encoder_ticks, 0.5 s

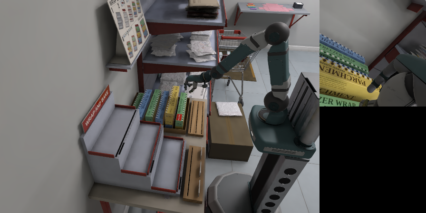R joints 25 10 134 -16 3, 517 -190 1058, 24 -7 -97, 86 -44 25, 8, tips 15 30 124, 15 63 126, 7 44 74. Torso joints 689. Base. Camera 472 986 1845, 15 -77 -62, -98 -19 -1
2327,2167,3577,1862,2083,8,15,30,124,15,63,126,7,44,74,689,0,0,2048

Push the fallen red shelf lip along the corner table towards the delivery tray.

2324,2372,3656,1572,2291,8,15,31,124,15,63,126,6,44,75,689,0,0,2048
